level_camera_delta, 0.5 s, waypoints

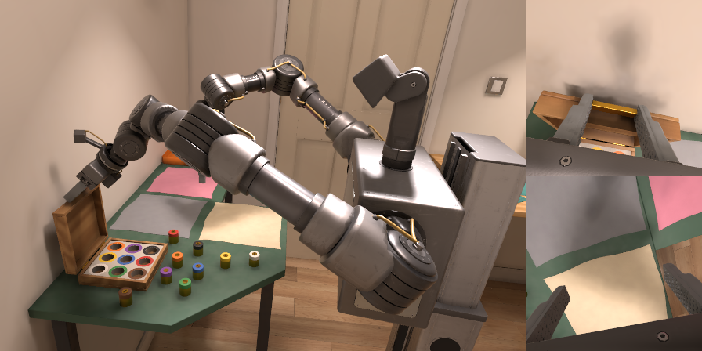R -148 491 1127, 0 100 0, 20 0 98, 110. L -428 427 814, -71 70 6, 8 0 100, 50. Base. Camera 642, 3 40 92, 100 -7 0

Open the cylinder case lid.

R500500500 L481503501500500500497
